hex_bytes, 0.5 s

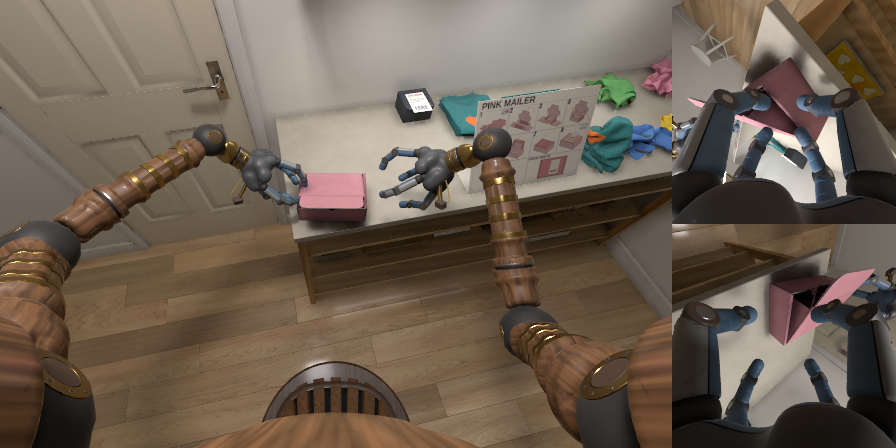R 174 715 580, -66 73 17, -49 -60 64, 106, tips 0 -63 179, 63 0 179, 0 63 179, -63 0 179. L -132 766 602, 69 72 -1, -72 69 -12, 58, tips 0 39 179, 39 0 179, 0 -39 179, -38 0 179. Base. Head 0 58. Camera 1679, 0 85 53, 100 0 0

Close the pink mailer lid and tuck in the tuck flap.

724BF2A489F089A5E374B8008008008008008008008008008008008007FE801801800800800B37800800800800800800800800800800800800800800800800800
